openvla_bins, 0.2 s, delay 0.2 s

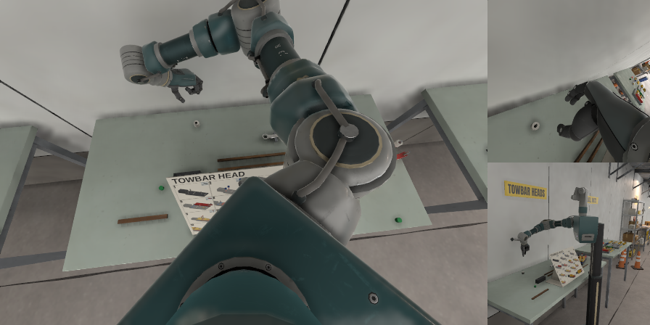R -206 -257 664, 2 36 93, 73 -64 23, 51, tips 15 14 124, 23 80 126, 7 79 125, -10 40 66, -21 40 59. Base. Head -49 69. Camera 726, 0 -36 -93

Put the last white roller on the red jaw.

125 143 162 129 131 134 135 128 128 128 128 128 128 128 128 128 128 128 128 128 128 128 128 128 128 128 128
